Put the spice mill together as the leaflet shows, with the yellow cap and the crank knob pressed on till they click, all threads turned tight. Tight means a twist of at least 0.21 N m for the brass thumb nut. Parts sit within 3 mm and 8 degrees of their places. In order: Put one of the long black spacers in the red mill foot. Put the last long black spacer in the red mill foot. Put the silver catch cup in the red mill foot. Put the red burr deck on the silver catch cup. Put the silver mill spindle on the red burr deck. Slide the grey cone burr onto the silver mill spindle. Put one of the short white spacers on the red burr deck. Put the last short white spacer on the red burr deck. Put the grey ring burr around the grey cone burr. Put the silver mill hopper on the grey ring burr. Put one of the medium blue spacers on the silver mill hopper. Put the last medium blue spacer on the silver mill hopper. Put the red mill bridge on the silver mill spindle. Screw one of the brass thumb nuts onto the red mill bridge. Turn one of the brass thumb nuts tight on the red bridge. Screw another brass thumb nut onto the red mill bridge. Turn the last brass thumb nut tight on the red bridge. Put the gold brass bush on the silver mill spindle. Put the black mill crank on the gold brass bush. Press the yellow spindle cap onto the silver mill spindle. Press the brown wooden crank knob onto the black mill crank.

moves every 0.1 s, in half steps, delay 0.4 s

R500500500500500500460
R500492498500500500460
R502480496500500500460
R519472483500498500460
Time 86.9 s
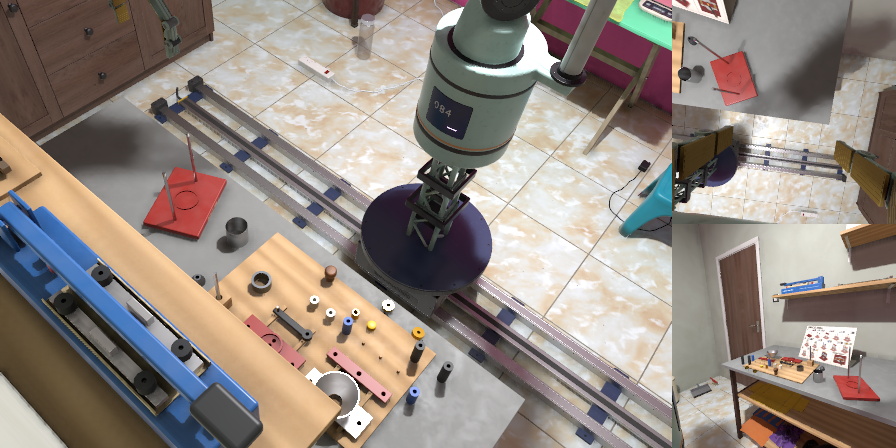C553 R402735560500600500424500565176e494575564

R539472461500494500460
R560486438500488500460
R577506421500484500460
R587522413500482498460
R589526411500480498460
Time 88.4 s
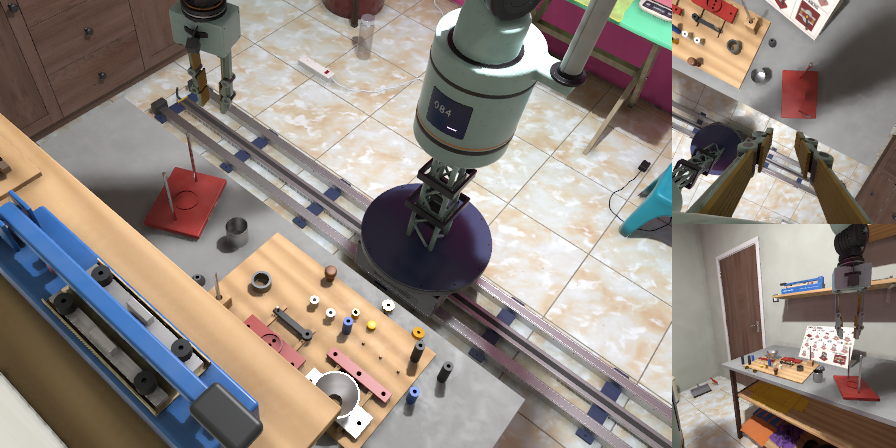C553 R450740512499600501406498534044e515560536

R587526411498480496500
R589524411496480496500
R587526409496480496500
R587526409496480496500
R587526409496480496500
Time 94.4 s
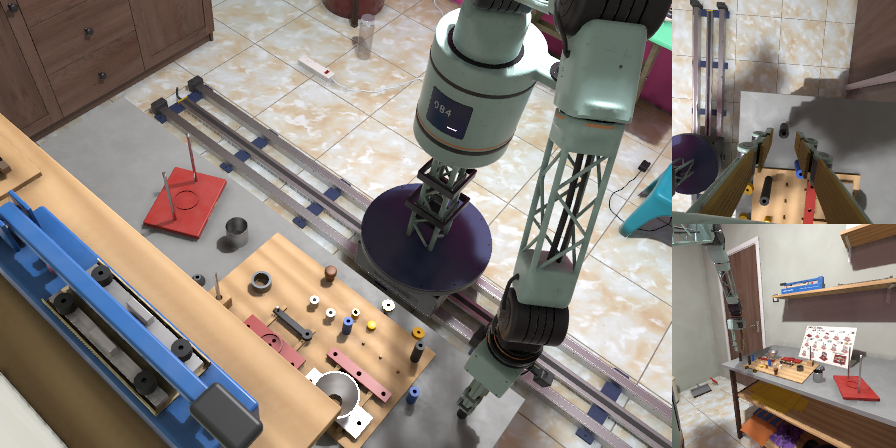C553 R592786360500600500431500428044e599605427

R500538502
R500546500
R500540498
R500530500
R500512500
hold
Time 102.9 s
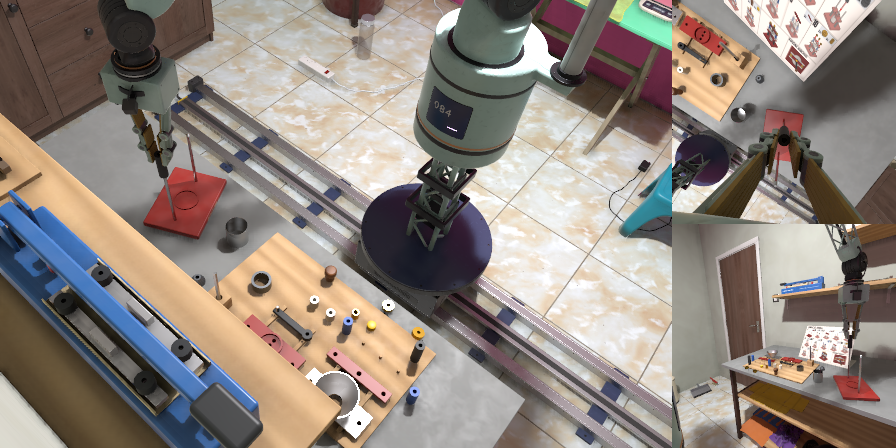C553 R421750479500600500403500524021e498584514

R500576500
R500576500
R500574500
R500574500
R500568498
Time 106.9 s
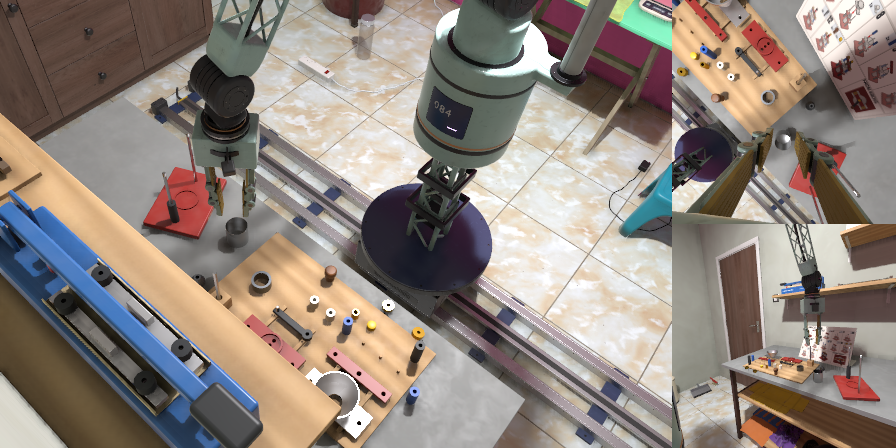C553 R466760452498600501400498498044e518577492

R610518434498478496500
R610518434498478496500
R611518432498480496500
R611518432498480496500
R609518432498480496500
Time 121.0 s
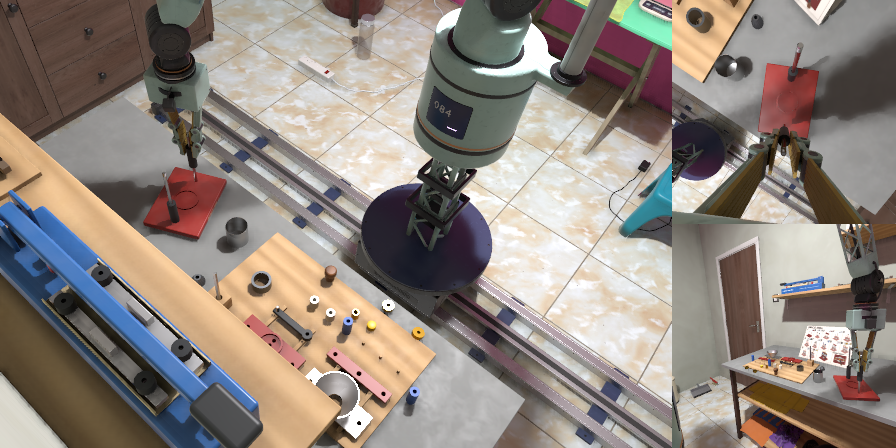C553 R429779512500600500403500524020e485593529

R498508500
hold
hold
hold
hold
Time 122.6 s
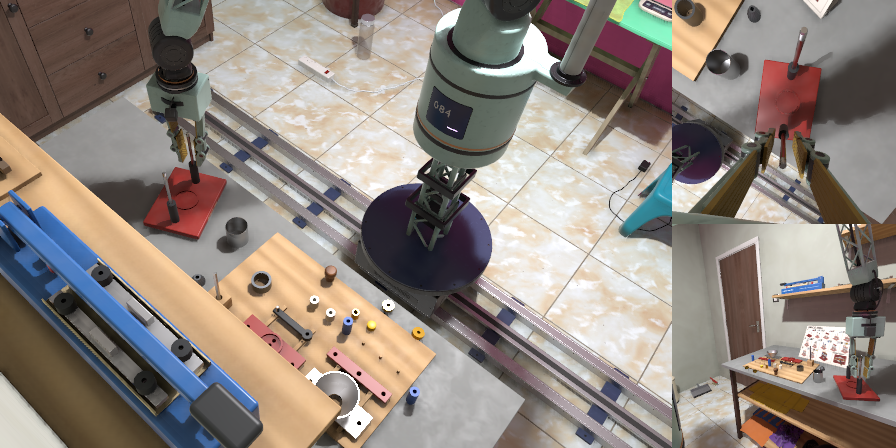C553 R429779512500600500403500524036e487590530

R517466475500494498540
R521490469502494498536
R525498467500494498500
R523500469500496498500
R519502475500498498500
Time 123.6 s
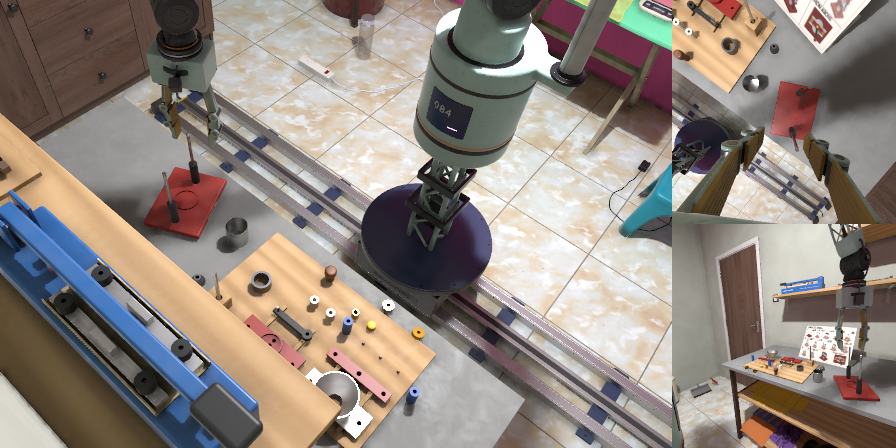C553 R436755502500600500402499520077e501575526

R561568416498484500500
R561570418498484500500
R555570424498486500500
R542570445496490500500
R525562467496494500500
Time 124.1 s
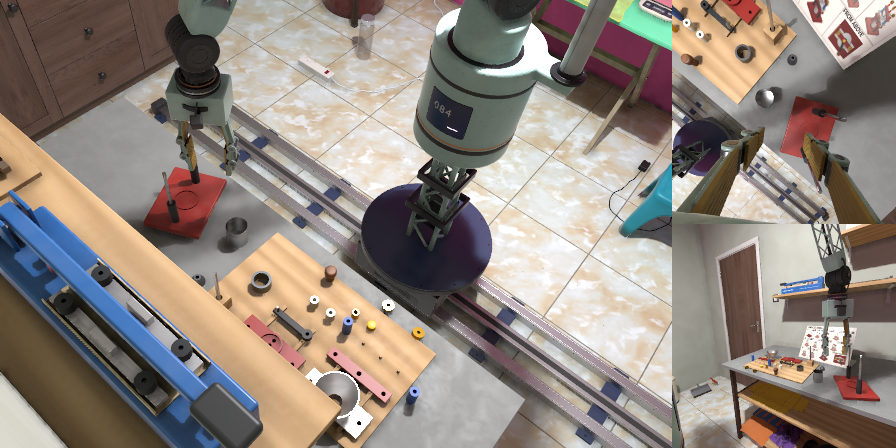C553 R448767486500600501401500510077e502581512

R510544486
R504526494
R502512500
R500506500
R500504500
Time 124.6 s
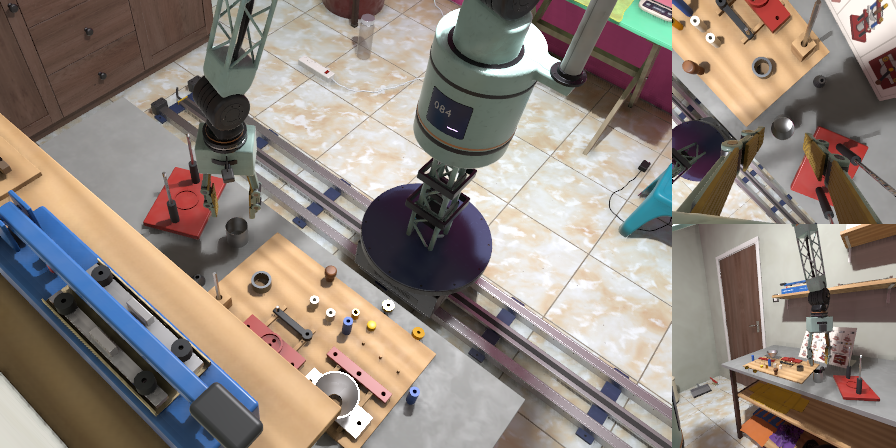C553 R460786470500600501400500500077e501593495

hold
hold
hold
R500512500
R502524500
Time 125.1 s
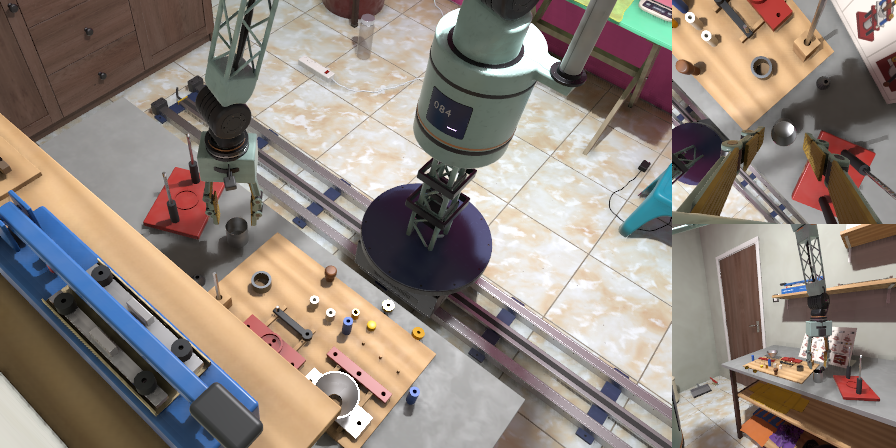C553 R461790469500600500400500500077e499596494

R502542500
R500548500
R500544500
R500532500
R500514498
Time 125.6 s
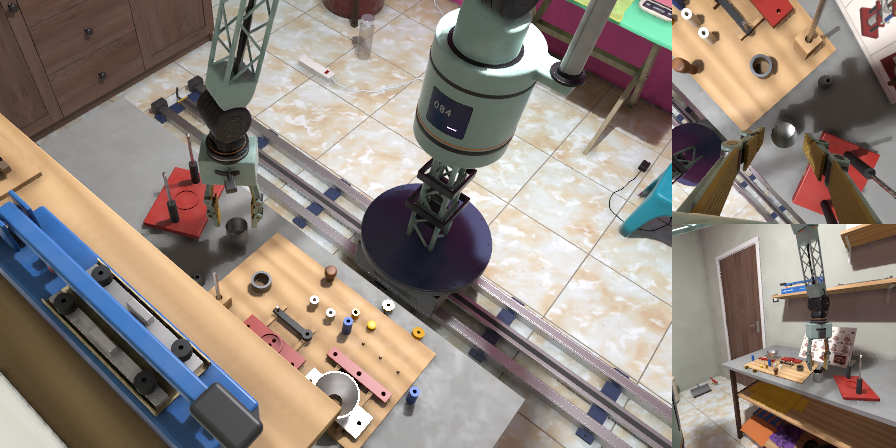C553 R461793469500600500400500500077e498598493

hold
R500500500
R500500502500500500467
R500500500
hold
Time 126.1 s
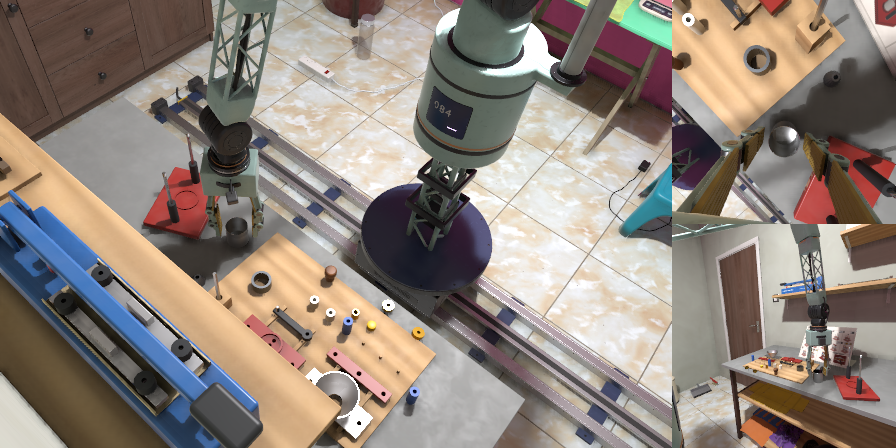C553 R461802469500600500400500500077e494606491

hold
hold
hold
hold
hold
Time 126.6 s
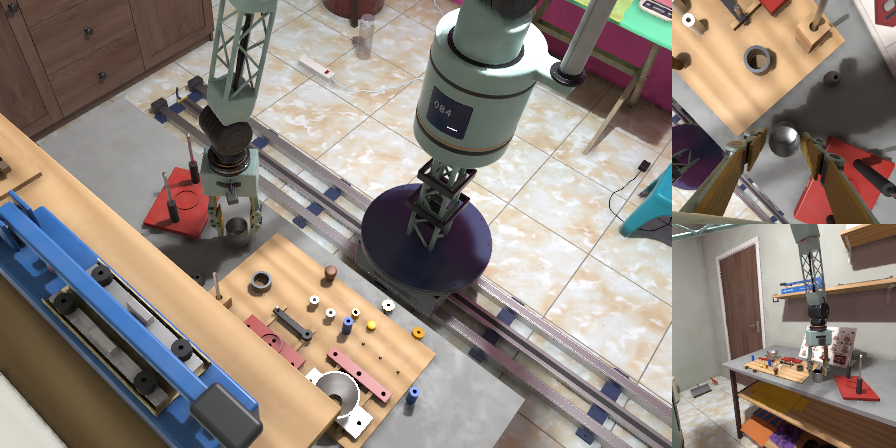C553 R461802469500600500400500500061e494606491

R500488502
R496474504
R484452511500502500500
R467440523500506500500
R440446544500512498500
R416462561500518498500
R403474571500522498500
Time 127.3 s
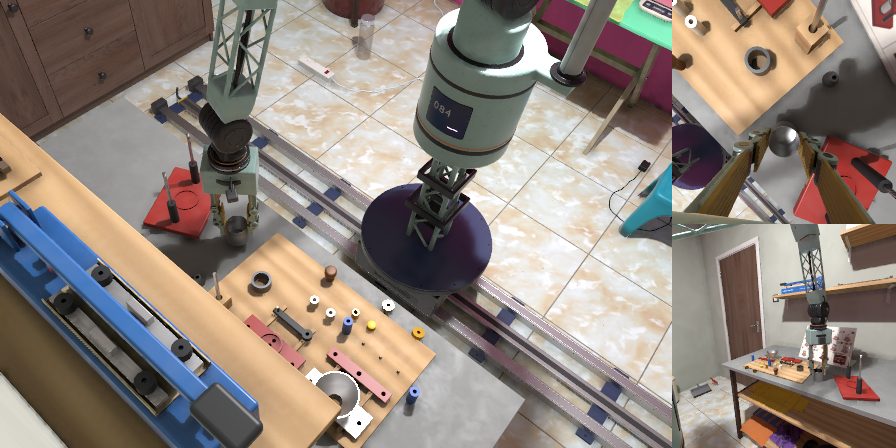C553 R461799469500600500400500500053e495604492

R403480571502522502500
R410488567502522504500
R418500559502518504500
R442520542502512504500
R467536525
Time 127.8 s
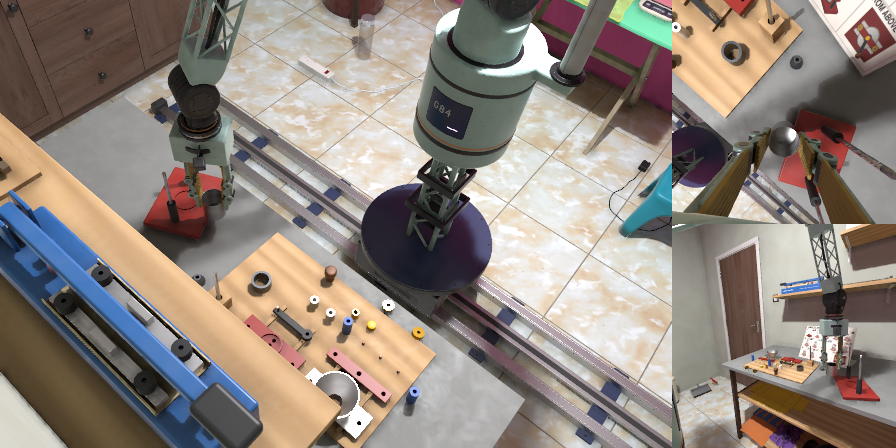C553 R444787482502600499401502512053e491598506

R486538511
R496524504
R500512498
R500508498
hold
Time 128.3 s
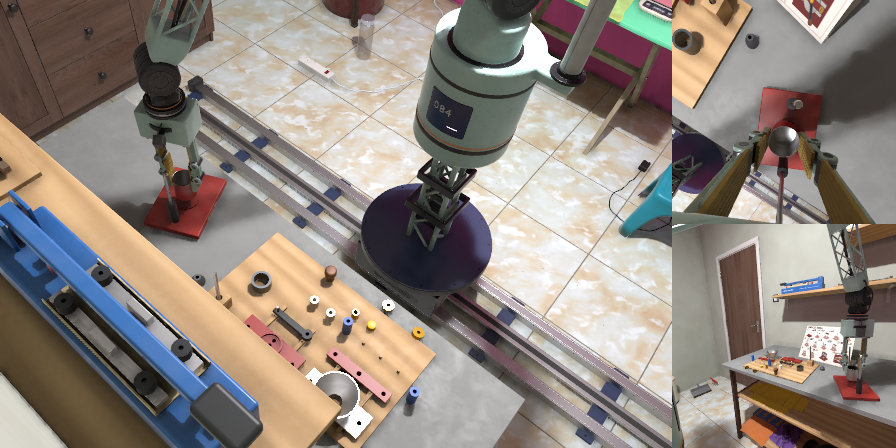C553 R425791495502600500403502525053e481605517

hold
hold
R500502500
R500506500
R502510500
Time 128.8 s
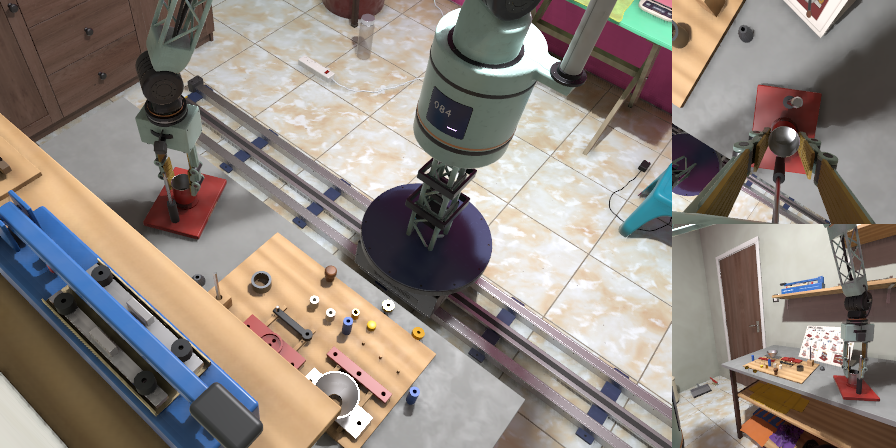C553 R425793495500600500403500525053e480607517

R502512500
R500512500
R498510500
hold
hold
hold
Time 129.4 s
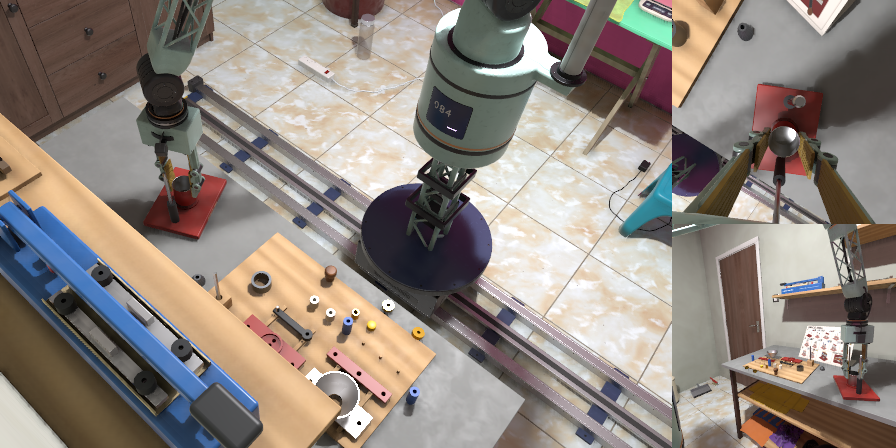C553 R425795495500600500403500525053e480608516

hold
R500500500500500500516
hold
hold
hold
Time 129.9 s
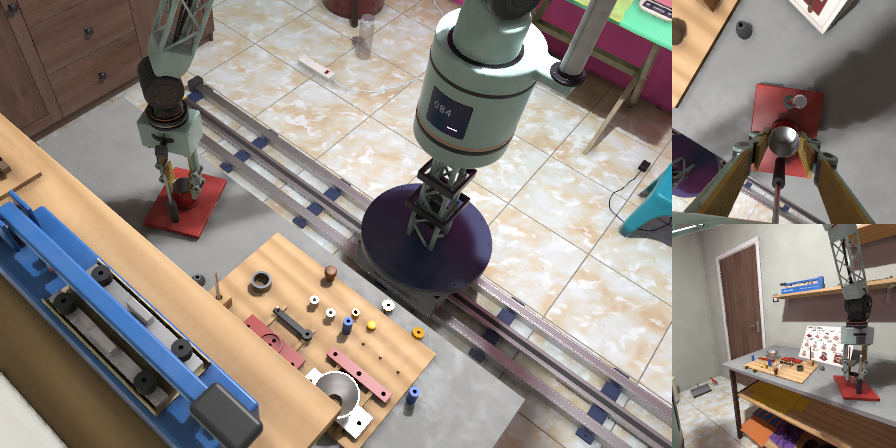C553 R425797495500600500403500525053e479609516

hold
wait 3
R500488500
R502472500
R502442498
R502418494500500500511
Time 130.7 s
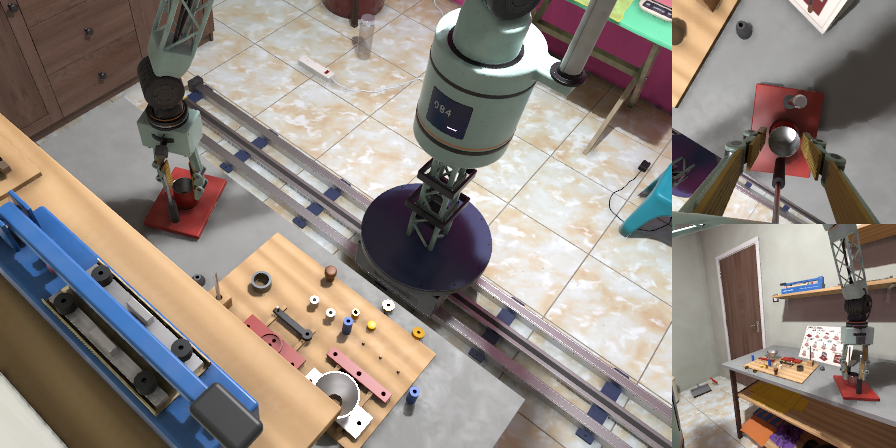C553 R425797495500600500403500525069e479609516

R508400486500496498500
R515390479500492498500
R519388467502488498500
R523392461502486498500
R524412457500486496500
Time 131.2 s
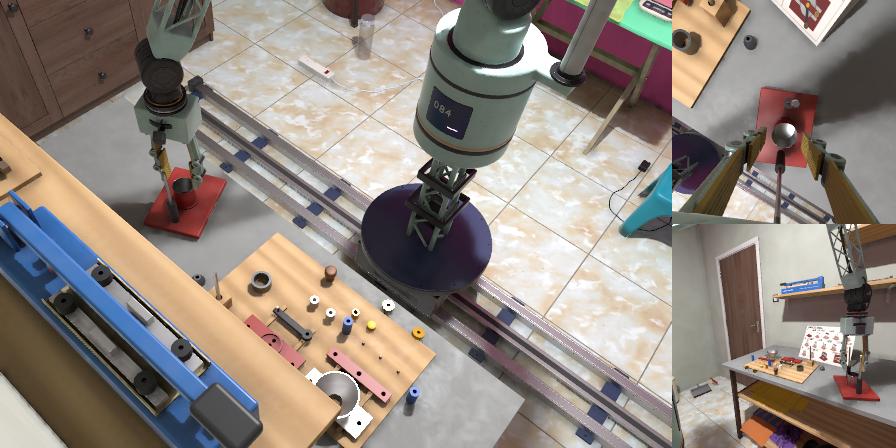C553 R426780494499600500403499524071e487596518

R521438463500488496500
R519468467500490496500
R519490467500492498500
R517498469500492498500
R519500469500490498500
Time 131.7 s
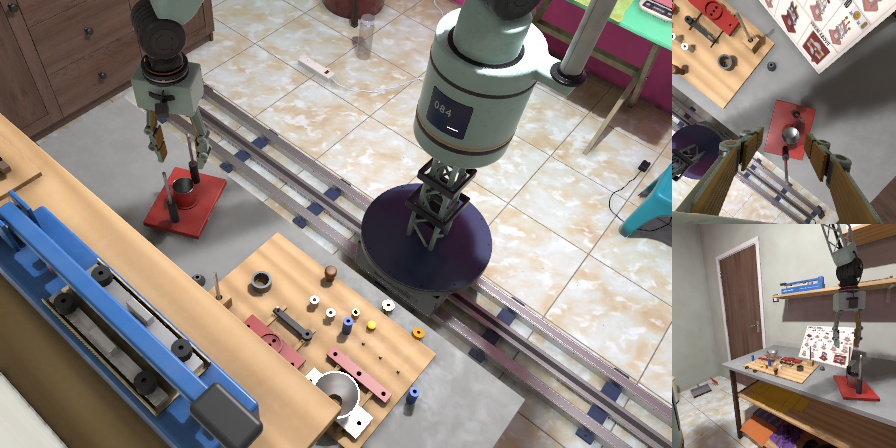C553 R431756485499600500401499514080e499581517

R519500469500490498500
R519502469500492500500
R521506461498492500500
R530510449498490500500
R543516427500482500500
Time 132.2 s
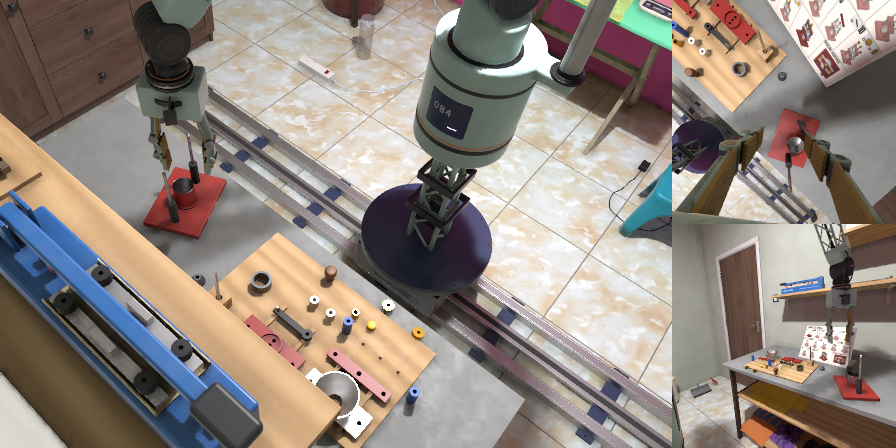C553 R436753477500600500400500505080e504579512

R555520408500472500500
R562522396500466500500
R562522396498464498500
R564524394498464498500
R564526392498464500500
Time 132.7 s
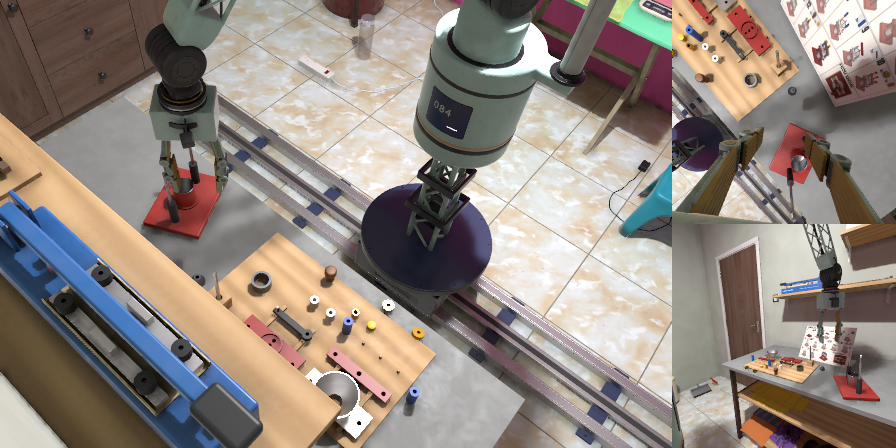C553 R445756462500600500400500493080e508579504

R564528394498464500500
R562532396496464498500
R558542398496466498500
R560552402496468500500
R557562404496470500500
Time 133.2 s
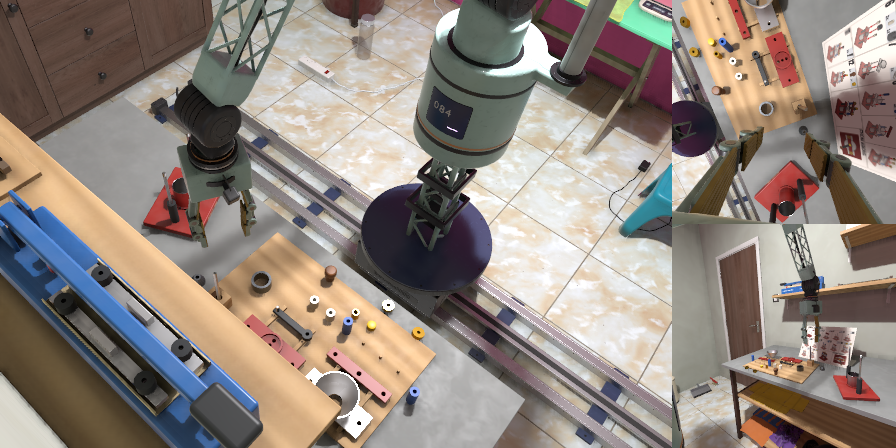C553 R462762434499600501408500460080e516585484

R553570410496472500500
R547576418496472500500
R543578427496474500500
R530576449496484500500
R515566473
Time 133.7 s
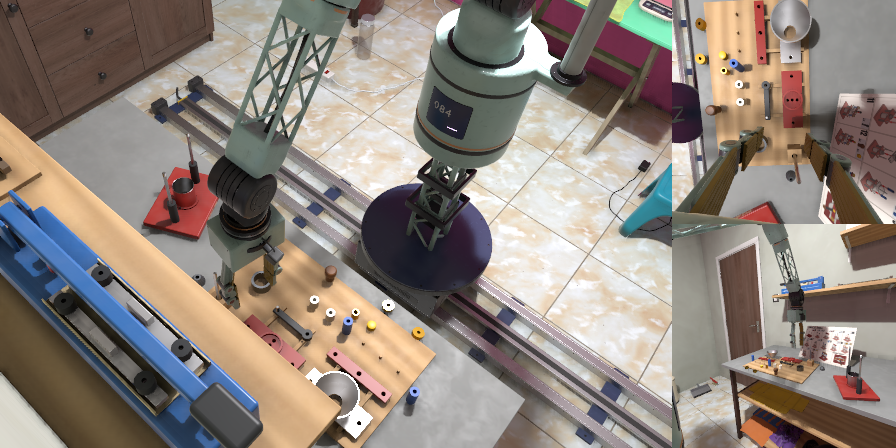C553 R478775408500600502424501435080e524597465

R504546490494500500500
R500528498
R500516502
hold
R500502500
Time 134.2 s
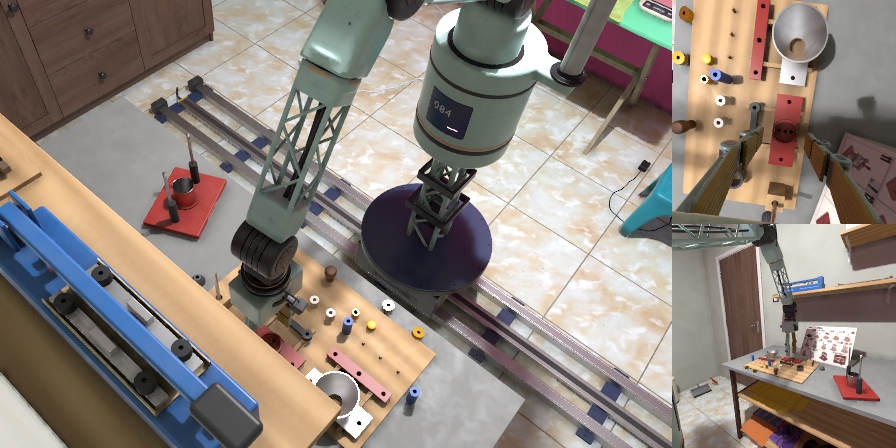C553 R486794394500600502435502424080e528614449

hold
hold
R498500500
hold
hold
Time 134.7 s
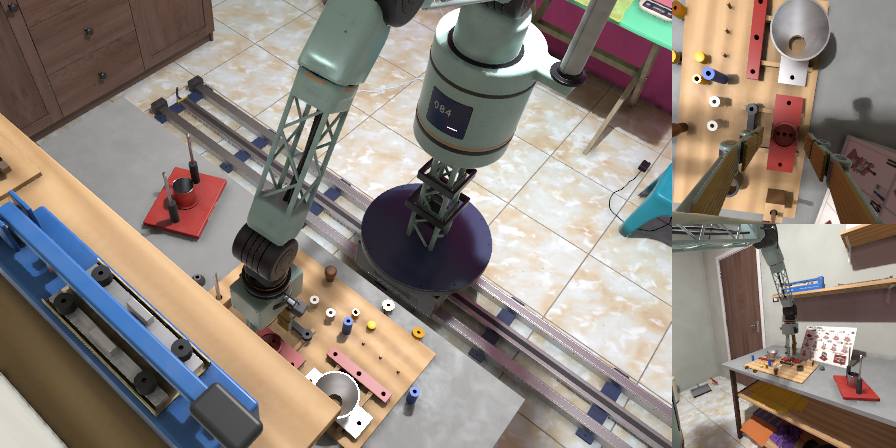C553 R487797394500600500435500424080e527617449

R500508500
R498516500
R498530500
R500536500
R502534500
R500522500
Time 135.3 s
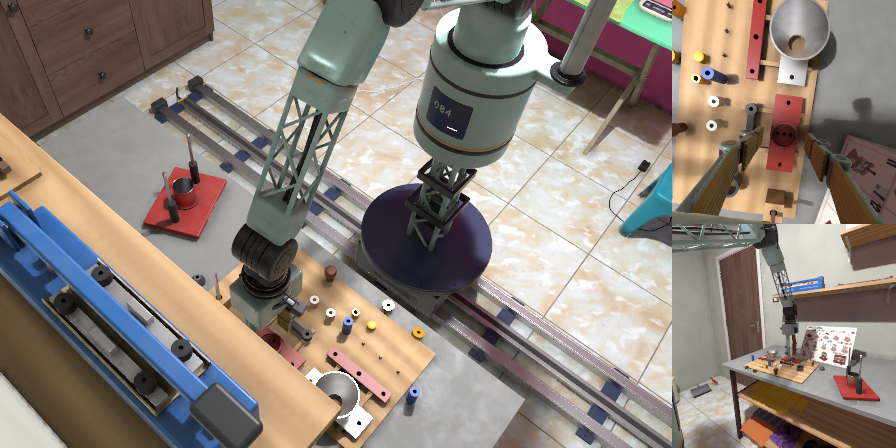C553 R486798394500600500435500424080e526617449

R500508500
hold
hold
R500500500500500500467
hold
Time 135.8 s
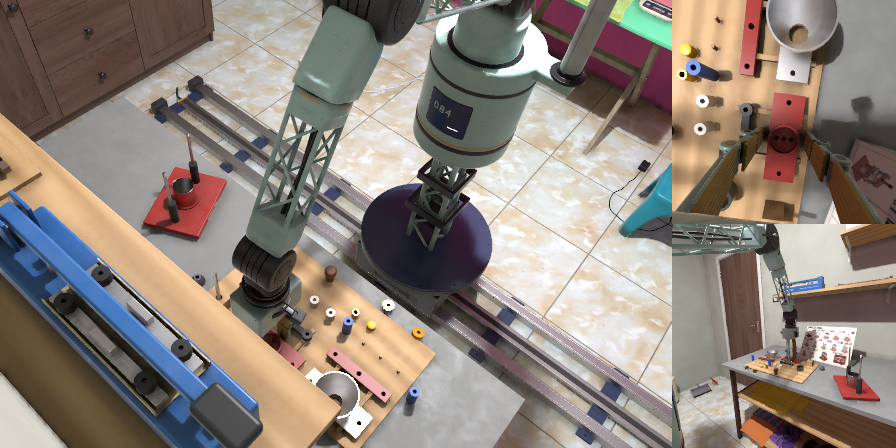C553 R486806393500600500435500424081e525623447

hold
hold
hold
hold
hold
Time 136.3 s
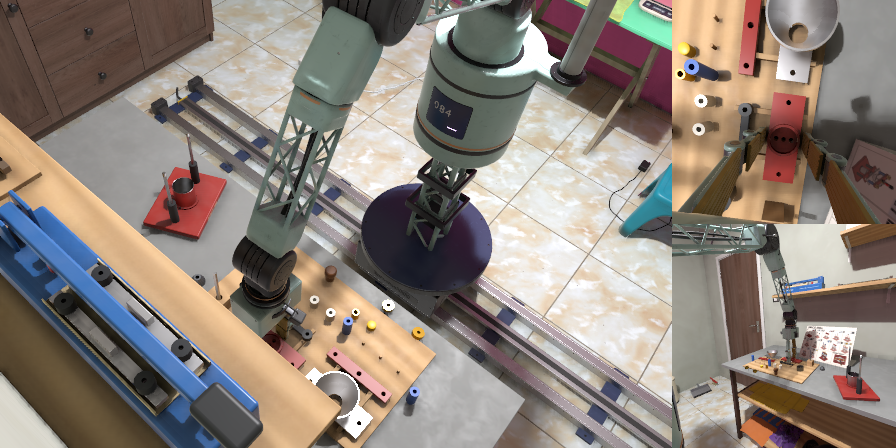C553 R486806393500600500435500424065e525623447

hold
R500488500
R500472502
R498442506
R494416510500502500500
R485396523502508498500
R477388539502514498500
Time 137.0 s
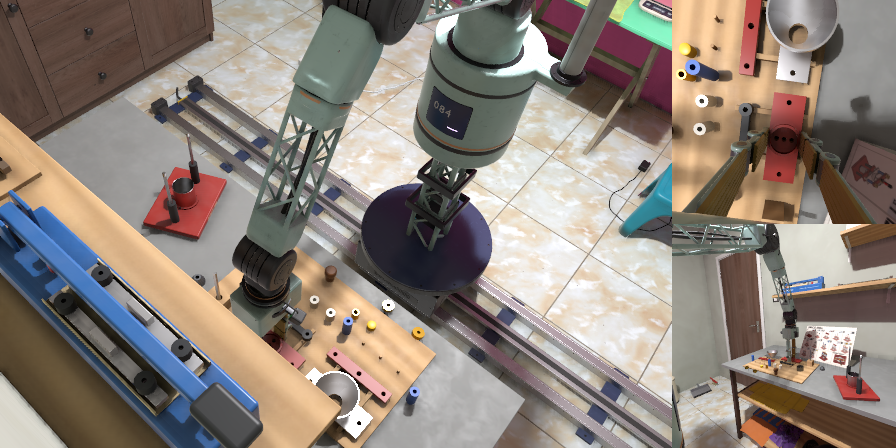C553 R486805393500600500435500424058e525623447

R468392553502516498500
R462398563502518498500
R453414576502522498500
R447432590504528498500
R440450598502532498500
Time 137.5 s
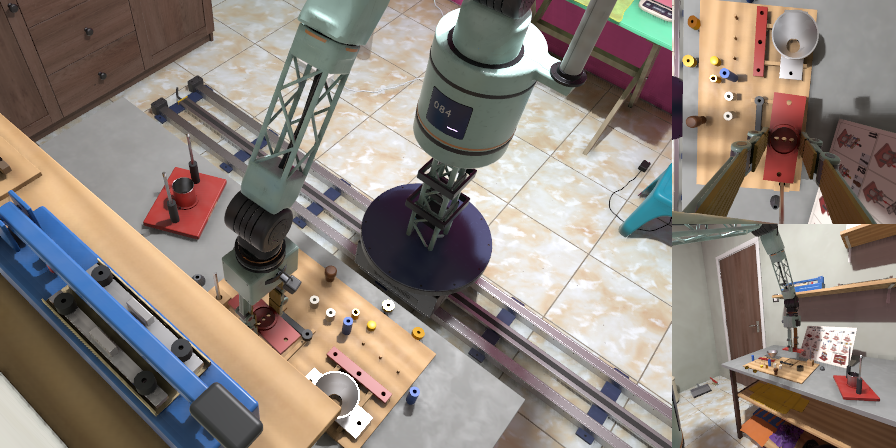C553 R482781400499600499430499429058e527605456

R436464604502534498500
R436472606504534500500
R436474608504534500500
R438474608504534500500
R436476608504534500500
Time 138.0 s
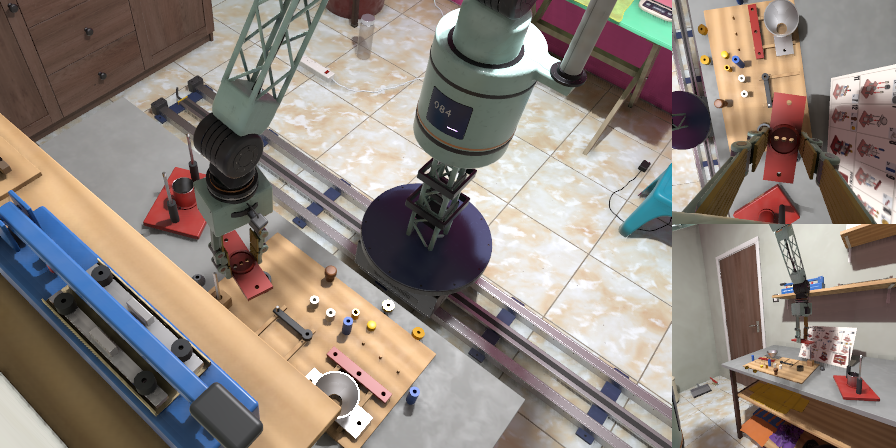C553 R467761425500600498413500450058e521586479

R436474606504534500500
R436476606504536500500
R438476606502536502500
R436474606502534502500
R436472606502534502500
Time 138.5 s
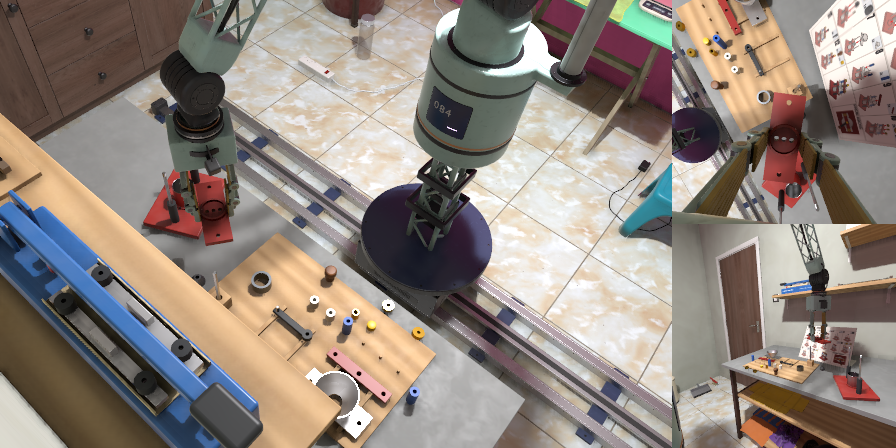C553 R452755451501600499403500477058e513580494

R438476604504534500500
R443488596504530500500
R451504582504526502500
R468528555504516502500
R483546529
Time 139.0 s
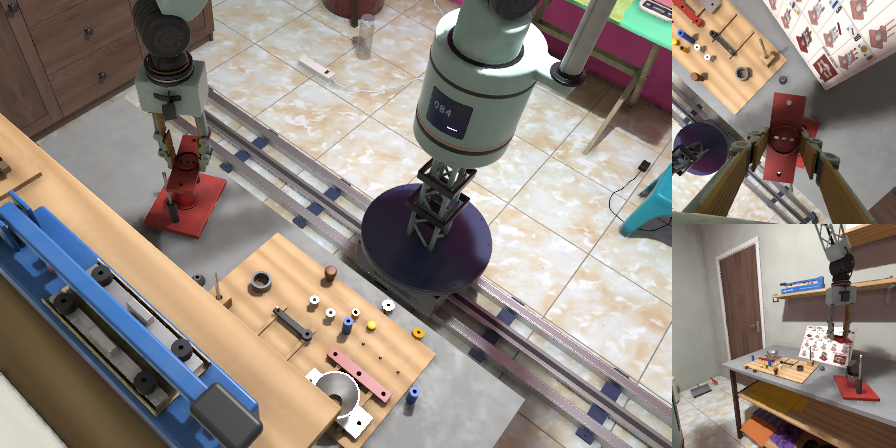C553 R435749479501600499401501510058e506576513

R492542510
R498526502
R500510500500500502500
R500506498
hold
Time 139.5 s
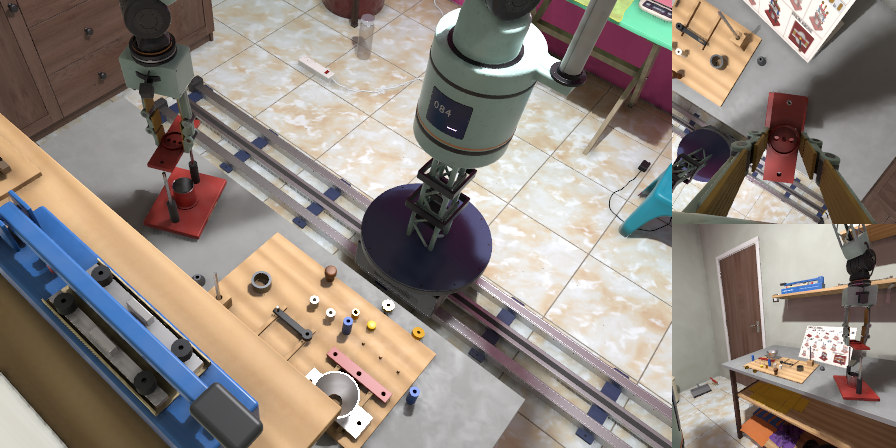C553 R425755495501600500403501526058e497581523

hold
hold
hold
R500504502
R500508502
R500510500
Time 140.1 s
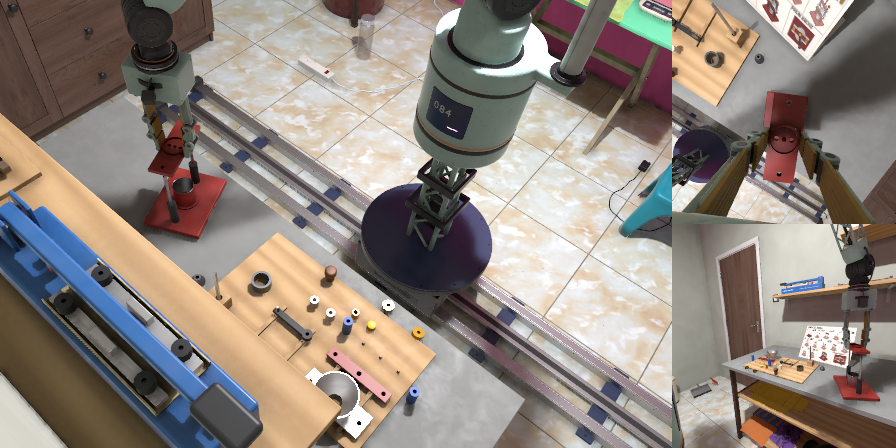C553 R425757495500600500403500526058e496582522

R502510500
R500510500
R500510500
R500506500
hold
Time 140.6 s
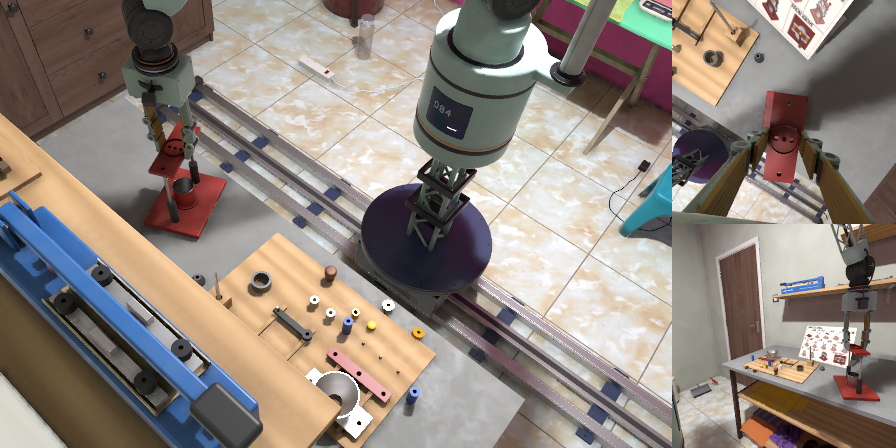C553 R425759495500600500403500526058e495583522

hold
R500510500
R500524500
R500546500
R500560500
R500570500
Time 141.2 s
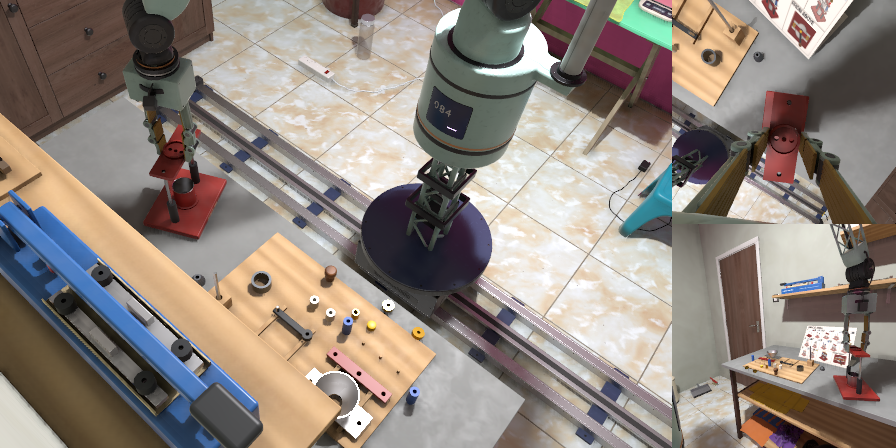C553 R425761495500600500403500526058e494585522

R500572500
R502562500
R500552500
R500534500
R500520500500500500514
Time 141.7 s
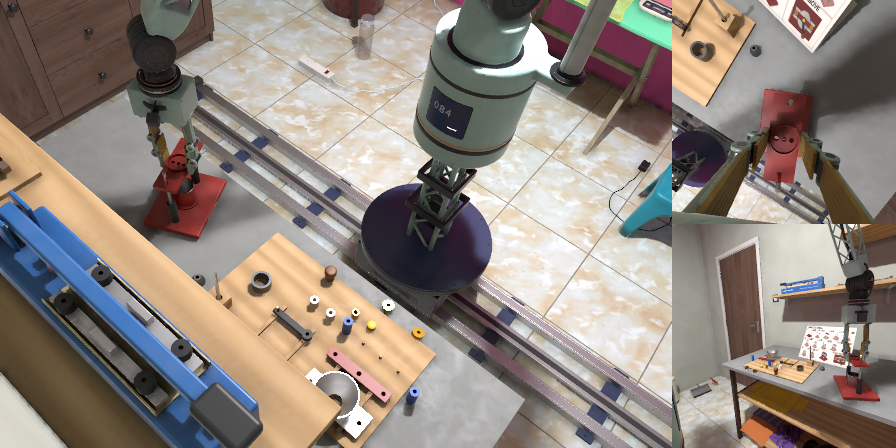C553 R425774495501600500403501526058e488593520

R502508500500500500500
hold
R500500500
hold
hold
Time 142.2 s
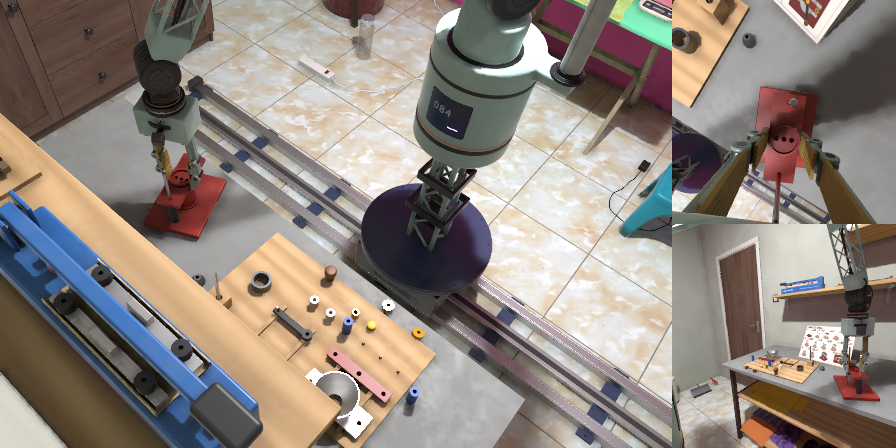C553 R425787495500600500403500526060e483602518

R500488500
R500470500
R502442494
R506422488500498500460
R509414478500494500460
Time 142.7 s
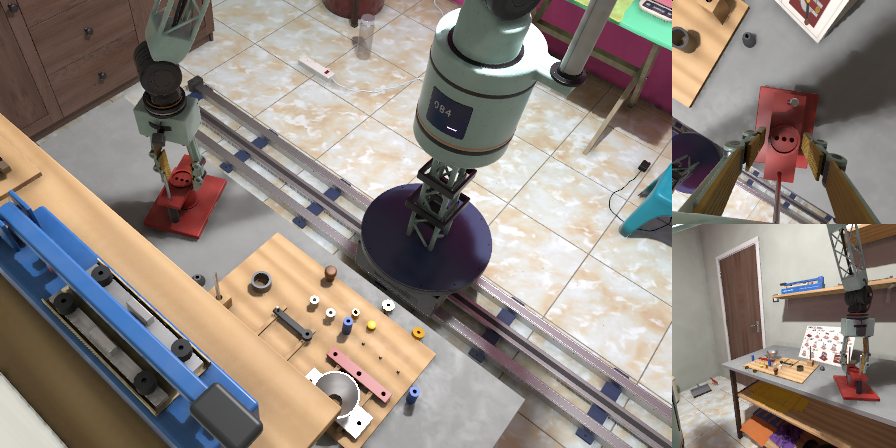C553 R425787495500600500403500526072e483602517

R511422474500492498460
R509444474500492498500
R509458476500494498467
R511456472500494498500
R513452468500492498500
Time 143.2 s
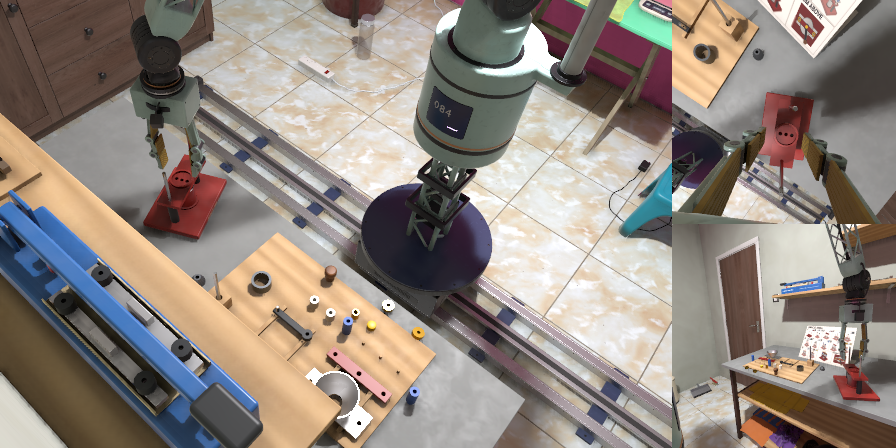C553 R427769492499600500403499523069e490591519

R513464468500494498500
R511482470500496498500
R511496472500494498500
R511498470500494498500
R511500468500494500500
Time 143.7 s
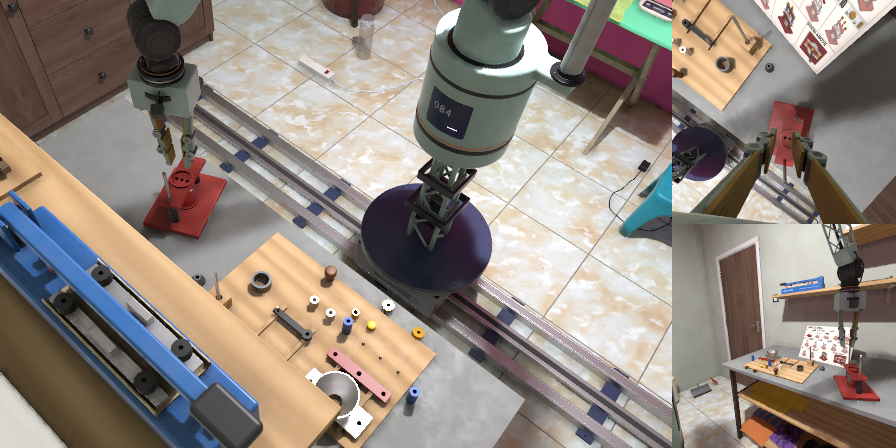C553 R430756484499600500401499516030e500581516

R513502464500494500500
R515502467500494500500
R513502464500494500500
R520502447498490500500
R529502425498484500500
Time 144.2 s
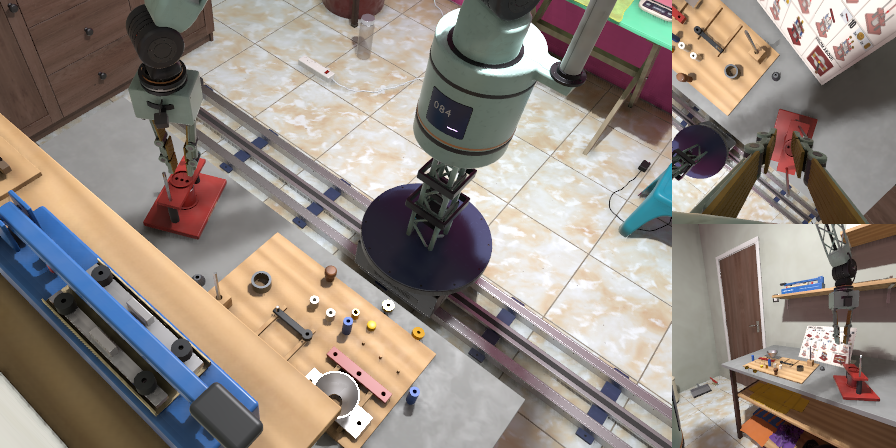C553 R433755476500600500401500511030e502581512

R540504401500478500500
R546508388500472500500
R546508382500470500500
R546506382498470500500
R546510382498470498500
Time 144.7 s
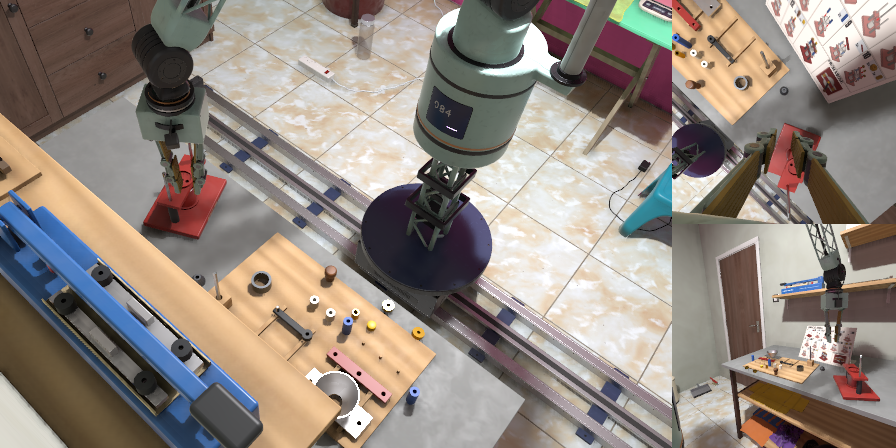C553 R439756462500600500400500501030e505582504

R544514390496472500500
R533528415496480500500
R522540445496490500500
R509536472496496500500
R504526492
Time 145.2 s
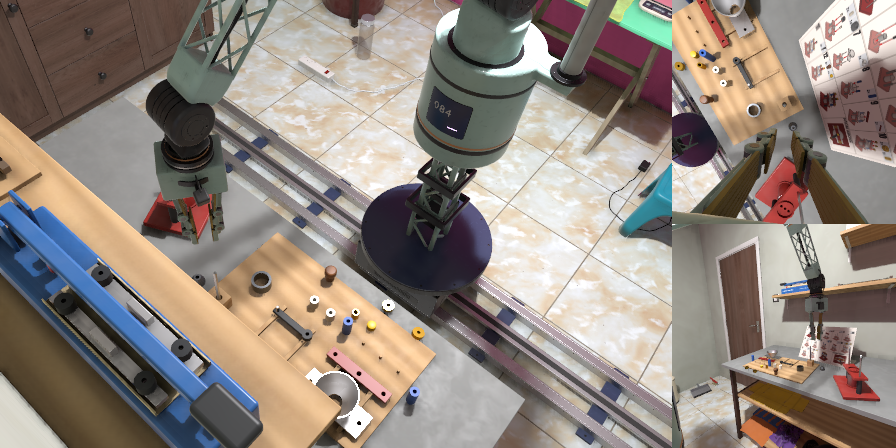C553 R451758430500600502404500473030e513588485

R500514500
hold
hold
R500500502
hold
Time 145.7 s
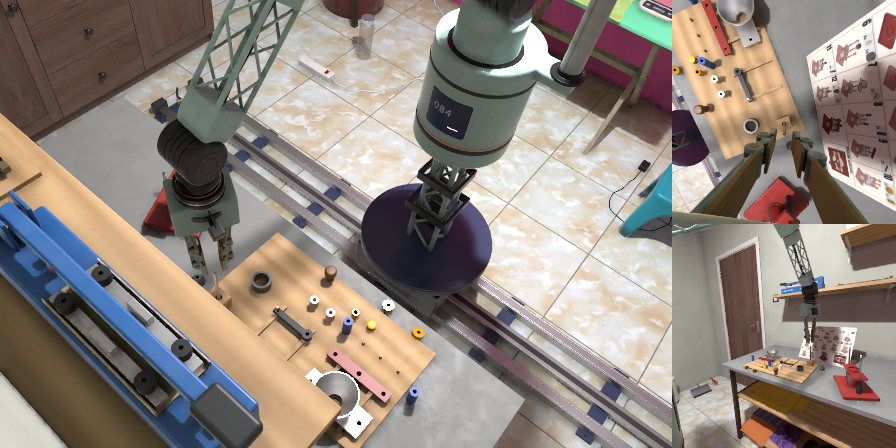C553 R456766420500600501406500466030e515595475

hold
hold
R500512500
R500526500
R500542500
R500548500
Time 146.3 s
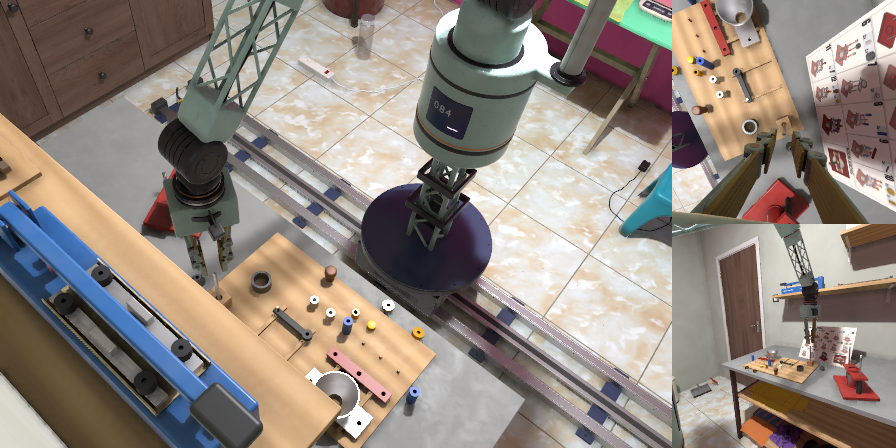C553 R456766420500600500406500467030e515595475

R498542500
R500530500
R500516500
hold
hold
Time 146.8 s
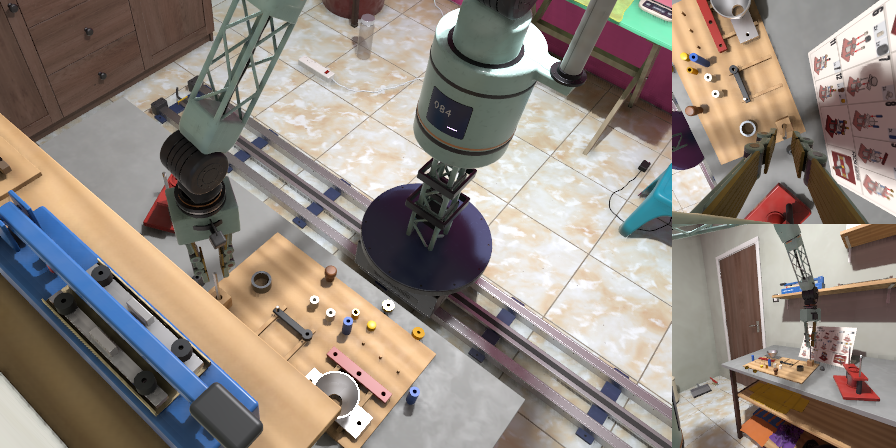C553 R456774420500600500406500467030e512600473

R500498500500500500470
hold
hold
hold
hold
